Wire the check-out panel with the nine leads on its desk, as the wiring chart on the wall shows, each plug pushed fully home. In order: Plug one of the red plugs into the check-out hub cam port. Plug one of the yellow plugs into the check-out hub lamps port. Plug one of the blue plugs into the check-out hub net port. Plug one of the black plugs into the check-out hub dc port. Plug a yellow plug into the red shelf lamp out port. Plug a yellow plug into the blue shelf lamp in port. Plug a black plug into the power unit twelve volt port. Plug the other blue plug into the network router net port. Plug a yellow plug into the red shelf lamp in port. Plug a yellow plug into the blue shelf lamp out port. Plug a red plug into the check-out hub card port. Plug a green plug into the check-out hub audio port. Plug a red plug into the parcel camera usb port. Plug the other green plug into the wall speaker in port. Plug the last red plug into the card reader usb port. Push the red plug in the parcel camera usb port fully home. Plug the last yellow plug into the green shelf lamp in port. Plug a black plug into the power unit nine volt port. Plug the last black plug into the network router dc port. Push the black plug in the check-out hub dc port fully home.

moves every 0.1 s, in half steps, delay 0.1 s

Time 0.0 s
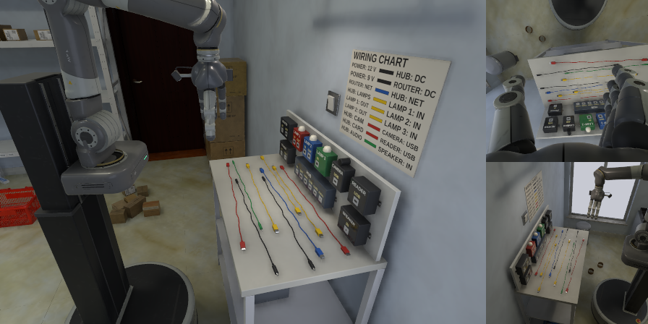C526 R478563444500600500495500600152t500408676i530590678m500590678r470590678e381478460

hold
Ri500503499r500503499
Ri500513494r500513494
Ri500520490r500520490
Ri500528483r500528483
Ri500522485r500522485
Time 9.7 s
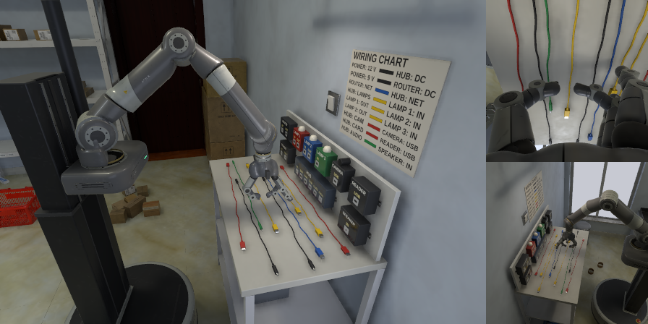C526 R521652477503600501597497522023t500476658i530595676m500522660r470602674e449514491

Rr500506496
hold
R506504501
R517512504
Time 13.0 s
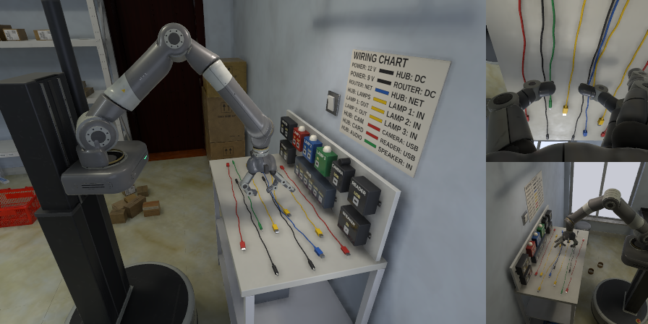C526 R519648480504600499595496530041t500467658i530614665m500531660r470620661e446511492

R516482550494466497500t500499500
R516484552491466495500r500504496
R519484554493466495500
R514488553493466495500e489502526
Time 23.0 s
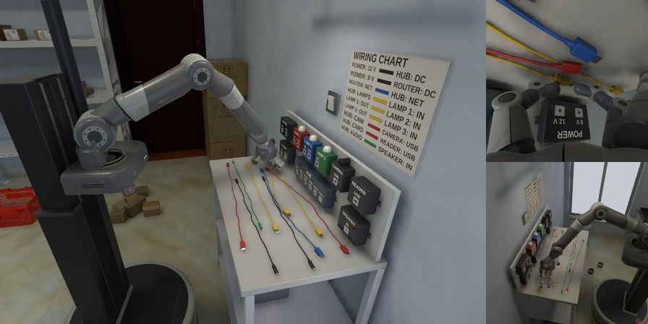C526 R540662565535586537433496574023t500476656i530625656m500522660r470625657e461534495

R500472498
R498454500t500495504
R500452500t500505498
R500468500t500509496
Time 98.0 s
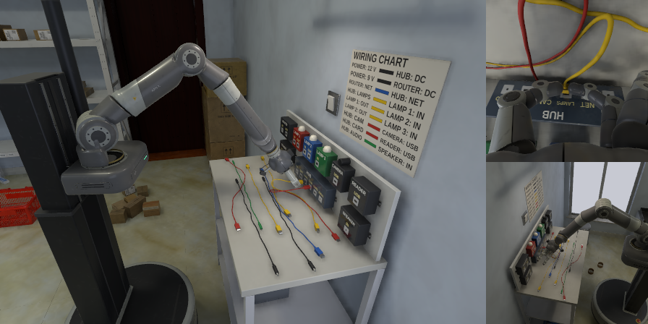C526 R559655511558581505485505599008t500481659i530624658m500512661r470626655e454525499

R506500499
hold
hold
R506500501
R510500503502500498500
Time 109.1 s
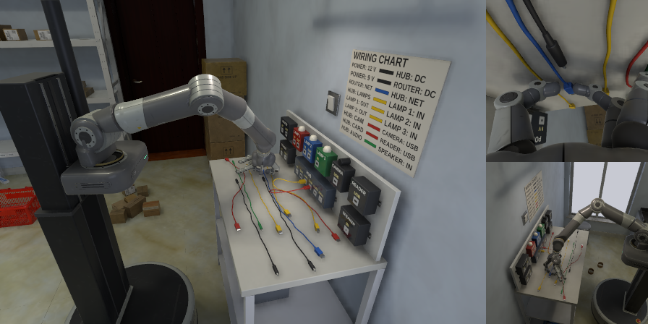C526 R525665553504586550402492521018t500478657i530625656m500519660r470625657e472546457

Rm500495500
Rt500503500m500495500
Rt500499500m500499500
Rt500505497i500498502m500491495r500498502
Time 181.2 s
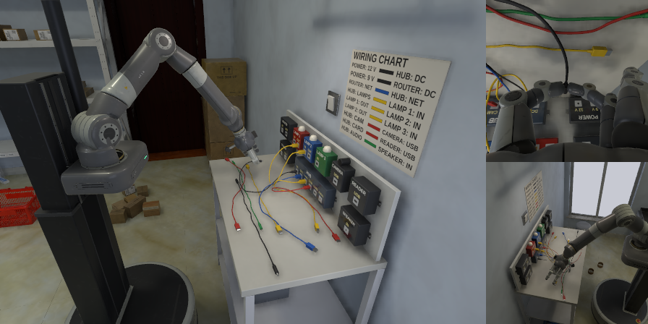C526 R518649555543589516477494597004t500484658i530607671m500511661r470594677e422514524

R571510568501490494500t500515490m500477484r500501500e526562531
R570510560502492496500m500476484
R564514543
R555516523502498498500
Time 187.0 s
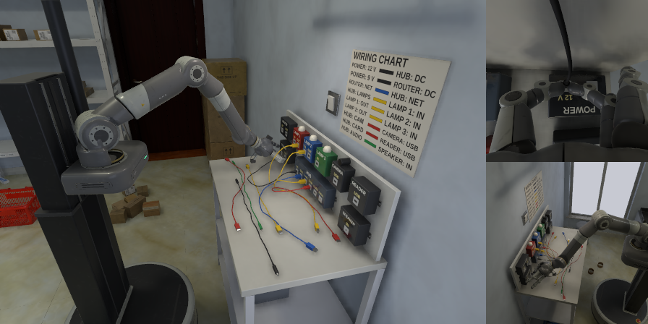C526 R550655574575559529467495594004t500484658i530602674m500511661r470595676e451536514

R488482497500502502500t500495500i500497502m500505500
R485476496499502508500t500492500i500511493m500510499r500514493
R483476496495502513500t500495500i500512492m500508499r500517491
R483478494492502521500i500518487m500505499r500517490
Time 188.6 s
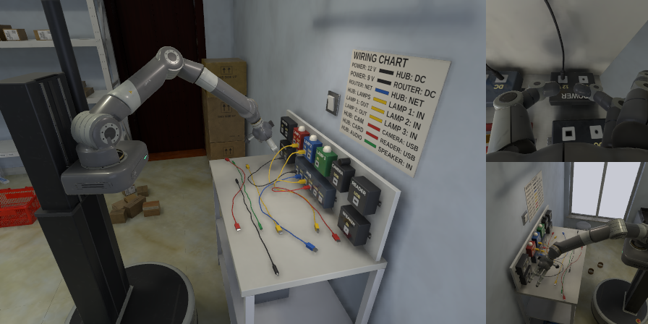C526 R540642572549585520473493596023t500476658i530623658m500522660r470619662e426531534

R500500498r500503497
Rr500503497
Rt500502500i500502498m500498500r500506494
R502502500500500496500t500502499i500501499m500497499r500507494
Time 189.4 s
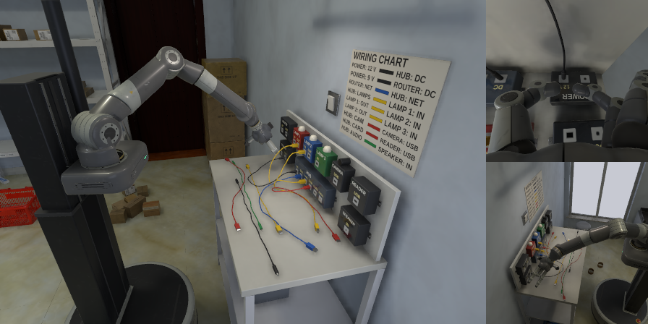C526 R542644572556580521474493596018t500478657i530622660m500519659r470623659e426531534

R514528500505506475500t500503499i500501499m500496499r500500499
R512524503505506473500t500500501i500504496m500503502
R511518505505504475500r500505496
R511518507504502481500
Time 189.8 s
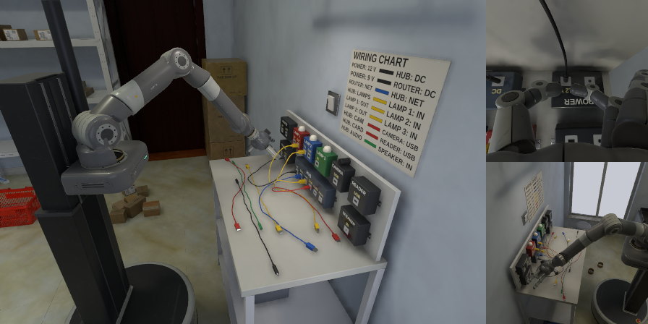C526 R545650573571568520477495597013t500480657i530621660m500516659r470618663e435531528

R509522505503502490500i500505496
R506524503503500494500r500505496
R508520499502500496500i500503497
R508516499r500501498
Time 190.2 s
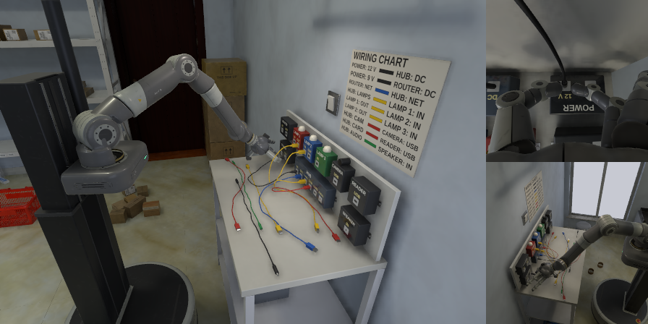C526 R547655573576562521478495597015t500480658i530625657m500518660r470624658e441535525

R502512502
hold
R500500500
Rr500500501
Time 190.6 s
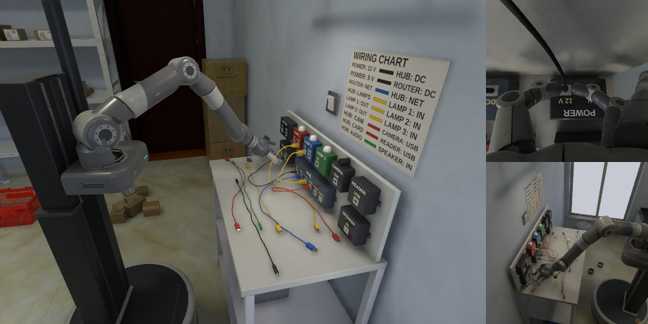C526 R547656573576561521478495597015t500480658i530625657m500518660r470624657e442538526

hold
Rr500500501
Rt500505500m500496500
hold
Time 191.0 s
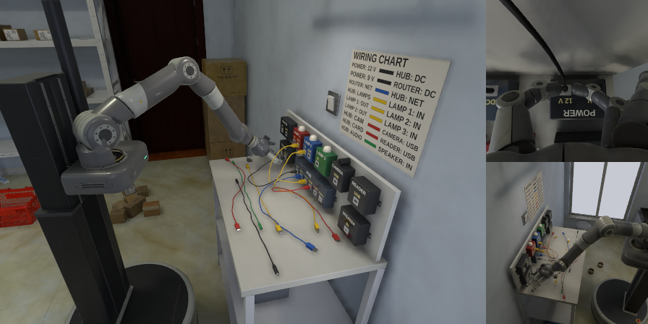C526 R547657574576561521478495597015t500480658i530625657m500518660r470625657e442538526

Rm500495500
Rt500504500m500495500
Rm500496500
Rt500499500m500499500
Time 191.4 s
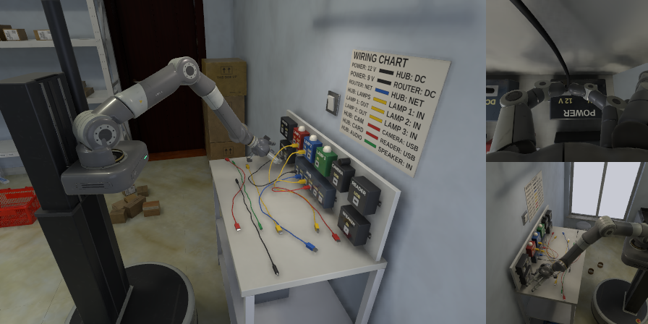C526 R547657574576561521478495597005t500484658i530625657m500513660r470623658e442538526

Rt500503498i500498502m500493496r500500499
Rt500509494i500493506m500485490r500497503
Rt500514491i500493506m500477485r500494505
Ri500492506r500492506
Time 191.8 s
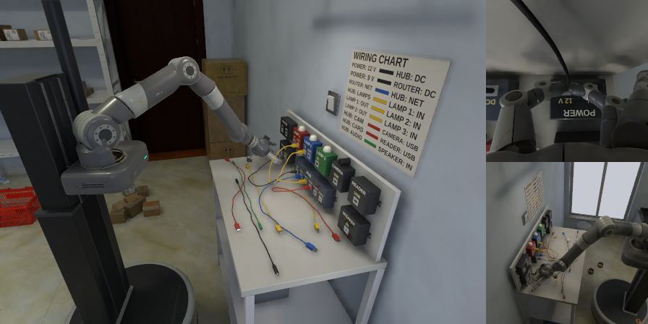C526 R547657574576561521478495597004t500484658i530621660m500512660r470620661e442538526

Rt500515490i500492506m500476484r500492506
Ri500492506r500492506
Ri500492505r500492505
Ri500492505
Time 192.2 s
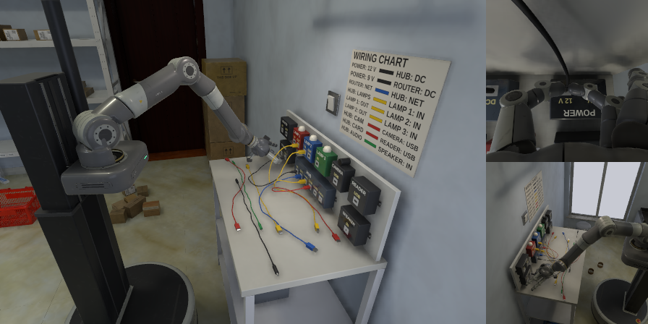C526 R547657574576561521478495597004t500484658i530612667m500512660r470611668e442538526

Ri500492505r500497502
Ri500512491r500511492
Ri500514491r500513491
Ri500513490
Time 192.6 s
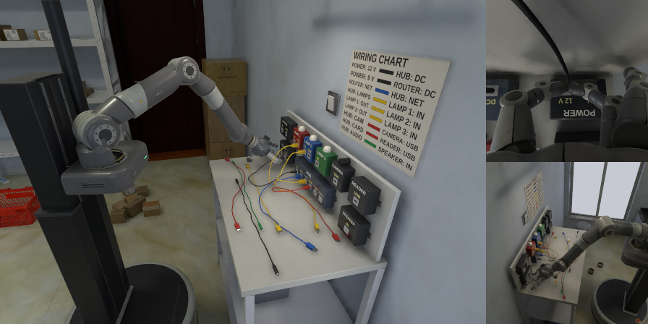C526 R547657574576561521478495597004t500484658i530607670m500512660r470609670e442538526

Ri500511491r500510492
hold
hold
Rr500504496
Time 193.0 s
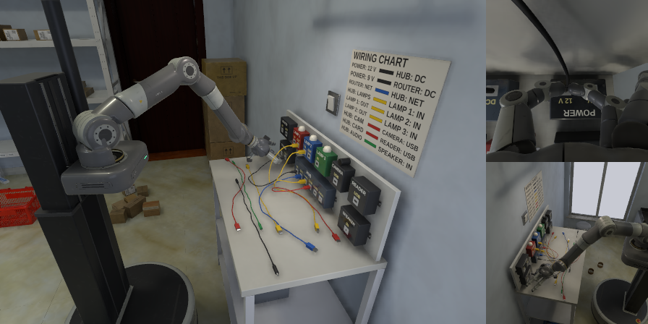C526 R547657574576561521478495597004t500484658i530625657m500512660r470623659e442538526

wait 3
R506496499
R510492499
R514492498
R516494500
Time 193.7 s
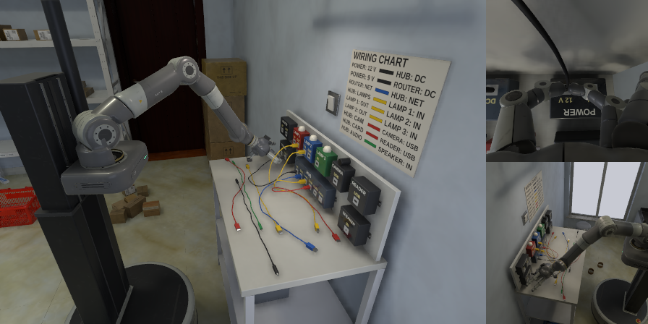C526 R548656574576562521478495597004t500485658i530626656m500512660r470623658e442537526

R520496500
R520498502
R522498501
R520498502
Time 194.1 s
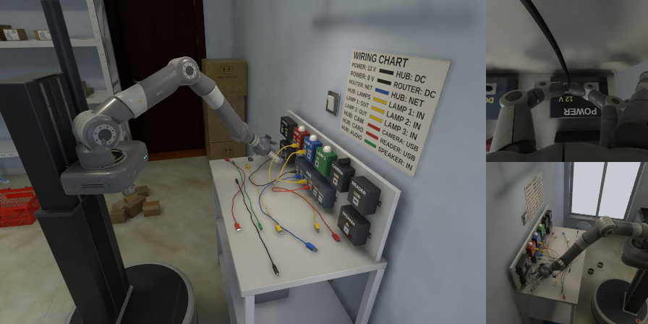C526 R549656574576562521478495597004t500485658i530626656m500512660r470623658e442538526

hold
hold
R512498501r500505495
R506498501
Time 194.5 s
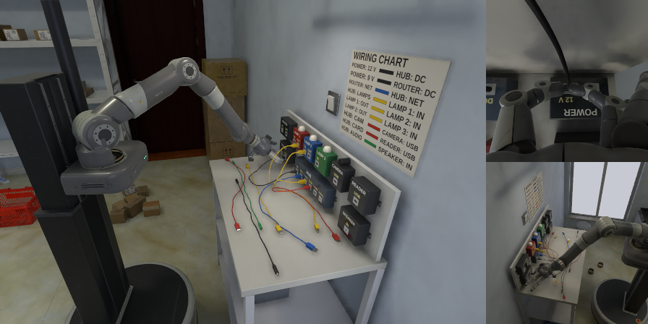C526 R549656574576562521478495597004t500484658i530626656m500512660r470623658e442538526

R500500502
R496502502
R494502501
hold
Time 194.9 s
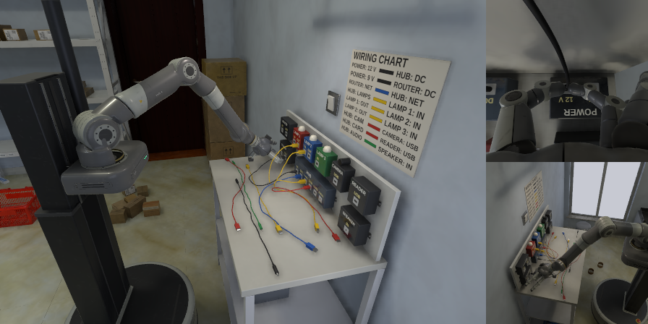C526 R549656574576561521478495597004t500484658i530626656m500512660r470624657e442538526

hold
R498502500t500492501i500499501m500509500r500501499
R500502502t500489501m500513499
Rt500488501m500515499
R500498498t500494500m500508501
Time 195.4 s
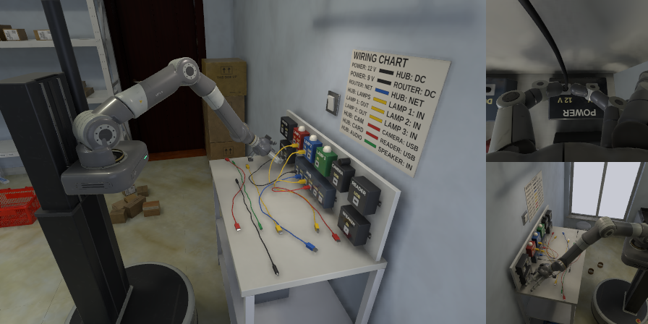C526 R549656574576561521478495597018t500478658i530625657m500519659r470624658e442538527

R494490497t500499500m500500501
R489480495500500502500
R485474496499498506500t500502500
R485474496497498512500
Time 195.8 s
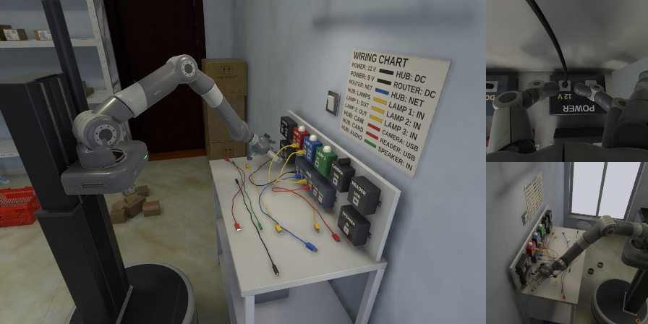C526 R547653574576562521477495597024t500475658i530625657m500522660r470623658e440536526

R485476494496498521500
R485474494495496525500
R485470496495494525500
R484466500495494525500
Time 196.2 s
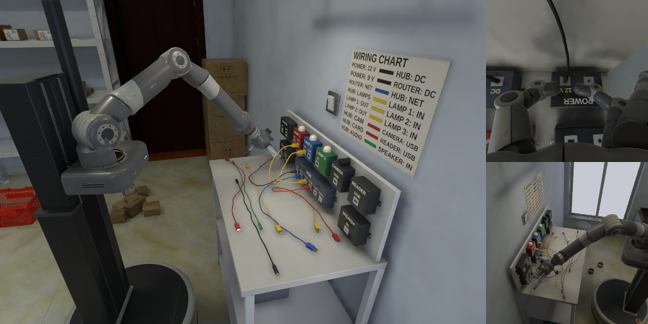C526 R544648573565573521475494597022t500476658i530625657m500522660r470623658e433531529

R486472498495496523500
R489480495496498519500
R495490495495498513500
R498494496497498508500
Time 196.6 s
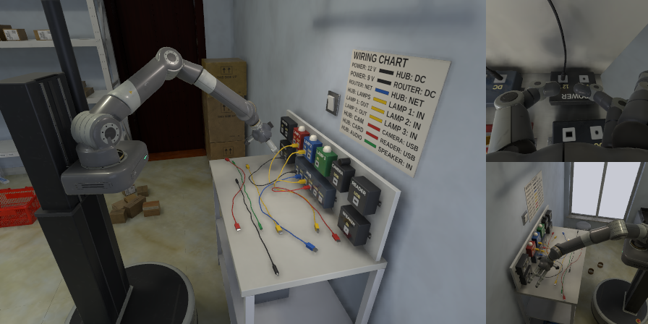C526 R541643572552583521473493596022t500476658i530625657m500522660r470623658e425532535

R496496500
R500496498
R500498498500500502500
hold
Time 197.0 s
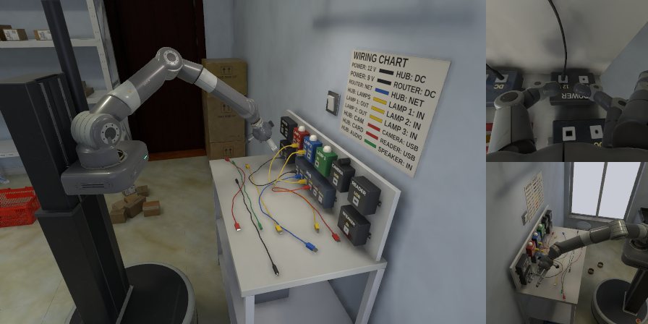C526 R540642572550584520473493596022t500476658i530625657m500522660r470623658e425532536

hold
R499490488500502500500
R497478476500504500500
R495462460500506500500
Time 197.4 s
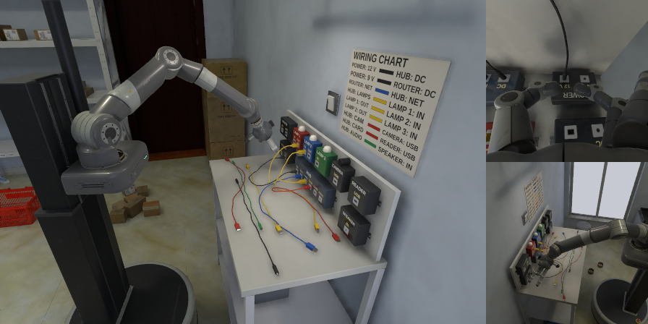C526 R540641570549585520474493596022t500476658i530625657m500522660r470623658e425531535

R494450448498508500500
R494440436498508500500
R493434428500510502500
R493430422500510502500
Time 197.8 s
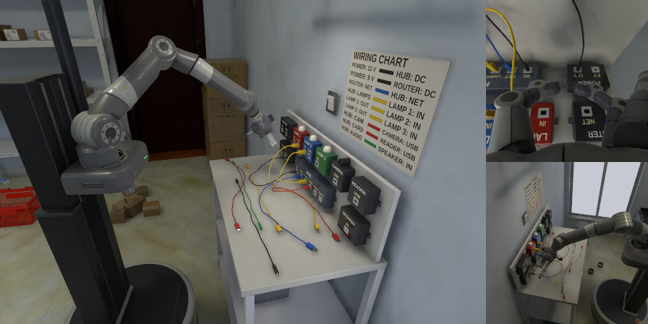C526 R539629558551585517479493598022t500476658i530625657m500522660r470623658e421521531

R493428422498510500500e471454475
R494434420498512500500e471462479
R498444418498514502500e481468476
R509460408498514502500e495474474
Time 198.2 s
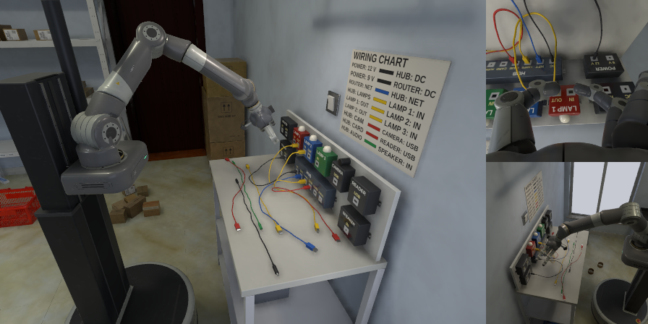C526 R537614541552585513487493599022t500476658i530625657m500522660r470623658e415510524

R516478401498514502500e507484477
R520492399498516502500e517490478
R522498399498516502500e523494477
R522498399498514500500e525496477
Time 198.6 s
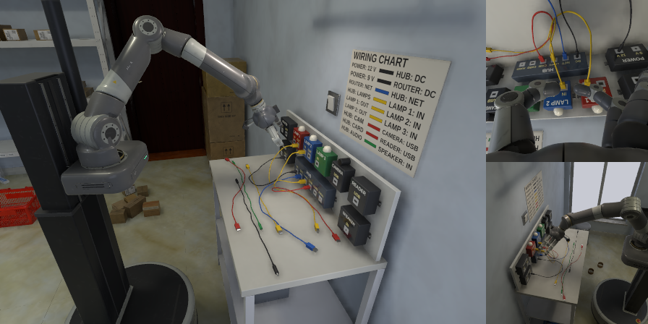C526 R540610519552585506498494600022t500476658i530625657m500522660r470623658e416505518

R522500399498514500500e527496477
R522500399500516500500e529498476
R522500399500516500500e531502476
R522500399498516500500e531504476
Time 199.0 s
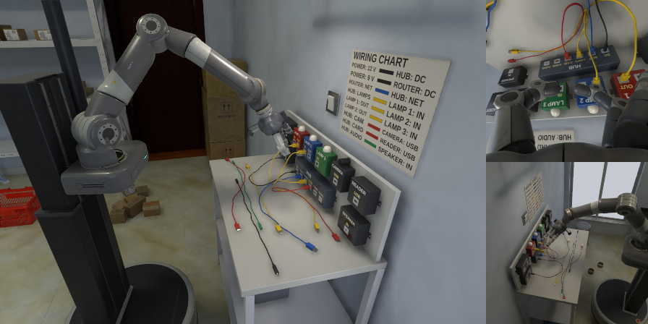C526 R545610496552586500510494599022t500476658i530625657m500522660r470623658e423504512

R522498399498516500500e533506476
R522500401500514502500e535508476
R522500399500514502500e537510475
R520504399498516500500
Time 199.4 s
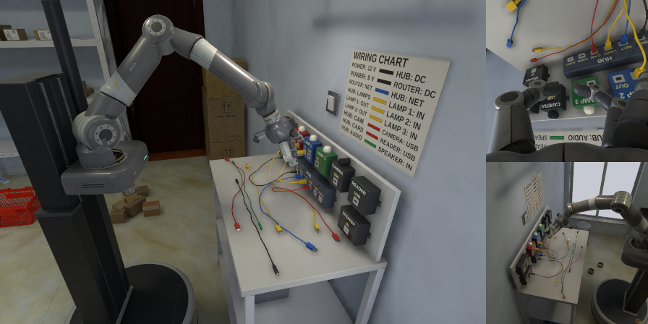C526 R550610474550586494521494598022t500476658i530625657m500522660r470623658e430505506

R520510401498516500500
R519526407500514500500
R515544411500512500500e547526470
R510560418500512500500
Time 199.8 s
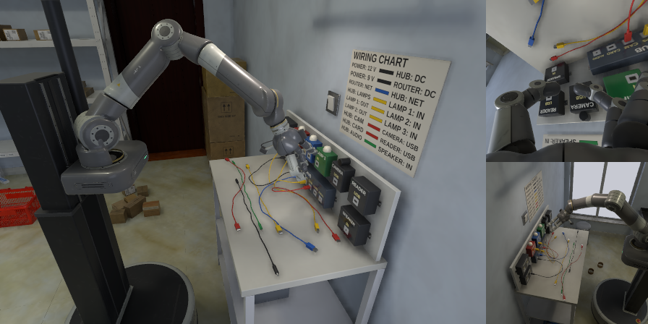C526 R554614452549586488532495595022t500476658i530625657m500522660r470623658e440509499

R509566426498510500500
R509570428498510498500
R507572427500510498500
R507572429500510500500e548542462
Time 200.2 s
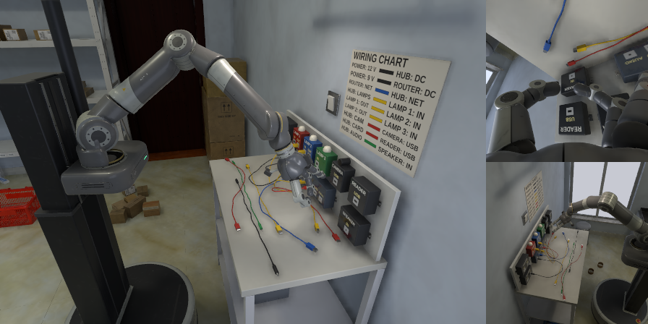C526 R556629435547586484540496592022t500476658i530625657m500522660r470623658e451516492

R508568433500510500500e544546466
R506564453e534538468
R503556473500504498500e525528473
R501542490
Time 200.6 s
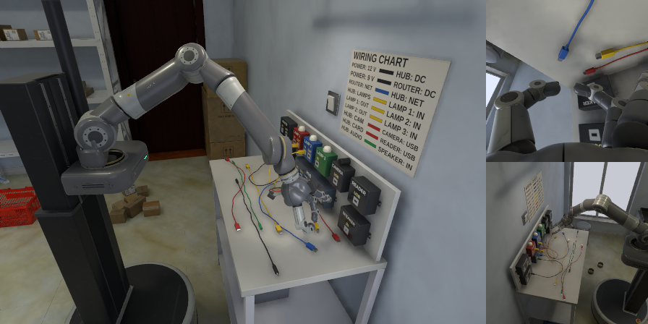C526 R558644423546587481545496589022t500476658i530625657m500522660r470623658e460526484

R500528500
R500516502
R498508500
hold
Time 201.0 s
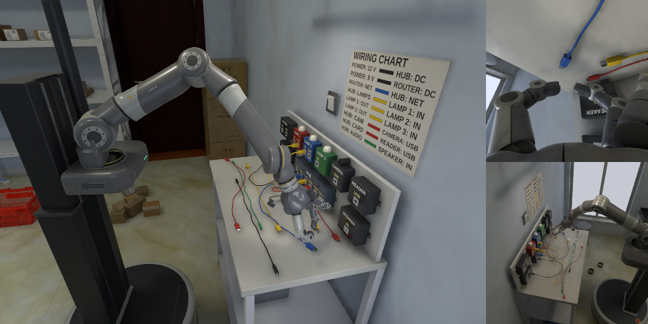C526 R558650422546586480546496589022t500476658i530625657m500522660r470623658e463529481

R500500500
hold
hold
R496512502500504500500
R495528507500510500500
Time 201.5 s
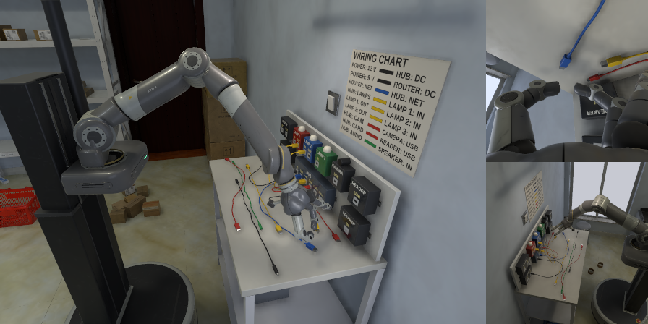C526 R558650422546586480546496589022t500476658i530625657m500522660r470623658e463529481

R492544513500514500500
R492550515500516500500
R493546511500512500500
R497536504500508500500e508530517
